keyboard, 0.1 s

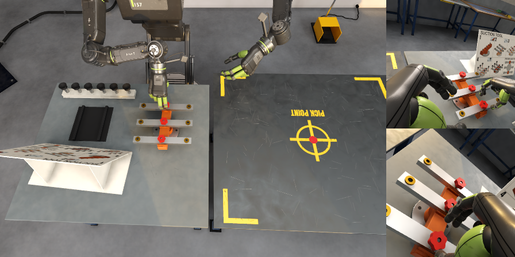R -146 828 562, -1 100 0, -5 0 -100, 44, tips 15 18 124, 24 77 125, 6 78 125, -10 40 65, -21 39 59. L 111 672 603, -80 57 17, 21 0 98, 44, tips 15 -17 124, 24 -76 125, 7 -76 125, -10 -40 66, -21 -39 60. Base. Camera 965, -2 89 45, 100 3 0

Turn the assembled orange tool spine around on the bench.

R> f4 x2 thumb 0 -3 0 index 0 3 1 middle 0 1 0 ring 0 0 1 L> x1
